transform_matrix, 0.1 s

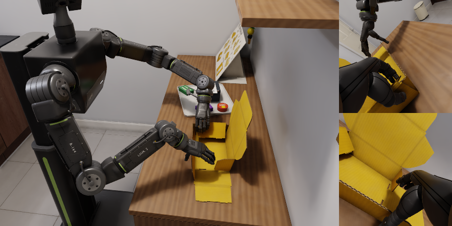R 529 -85 64, 16 14 -98, 99 -1 16, 81, tips 13 -12 102, 18 91 103, 3 91 104, -11 92 101, -23 89 85. L 520 126 56, 1 -5 -100, 6 100 -5, 30, tips 13 -20 104, 17 -62 105, 4 -62 104, -10 -58 103, -23 -59 92. Base. Camera 526 -858 801, -12 82 -56, 99 13 -2
right matrix: -0.008 0.987 0.163 0.529 0.991 -0.014 0.136 -0.085 0.136 0.163 -0.977 0.064; gripper: 0.081; thumb: 0.013 -0.012 0.102; index: 0.018 0.091 0.103; middle: 0.003 0.091 0.104; ring: -0.011 0.092 0.101; little: -0.023 0.089 0.085
left matrix: -0.998 0.064 0.012 0.520 0.064 0.997 -0.046 0.126 -0.015 -0.046 -0.999 0.056; gripper: 0.030; thumb: 0.013 -0.020 0.104; index: 0.017 -0.062 0.105; middle: 0.004 -0.062 0.104; ring: -0.010 -0.058 0.103; little: -0.023 -0.059 0.092
base: 0.000 0.000 0.000

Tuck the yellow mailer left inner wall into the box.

right matrix: -0.008 0.987 0.161 0.529 0.991 -0.014 0.135 -0.085 0.135 0.161 -0.978 0.064; thumb: 0.012 -0.013 0.102; index: 0.018 0.092 0.103; middle: 0.003 0.092 0.104; little: -0.023 0.090 0.085
left matrix: -0.999 0.031 0.018 0.524 0.030 1.000 -0.003 0.132 -0.018 -0.002 -1.000 0.038; gripper: 0.016; thumb: 0.013 -0.025 0.103; index: 0.018 -0.058 0.104; middle: 0.004 -0.060 0.104; ring: -0.010 -0.056 0.102
